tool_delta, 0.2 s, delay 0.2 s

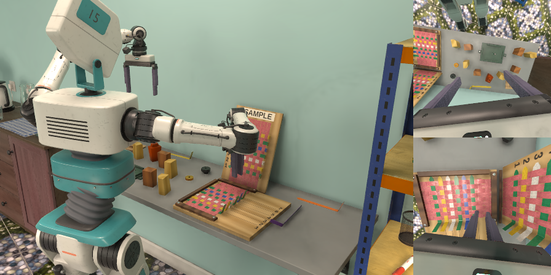R 125 702 1503, 2 100 7, 76 -6 64, 21. L -298 409 1761, 0 100 0, -93 0 38, 128. Base. Camera 816, 0 34 94, 100 1 0

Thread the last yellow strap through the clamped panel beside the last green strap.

R605525502492513539513 L500500500 B500500500
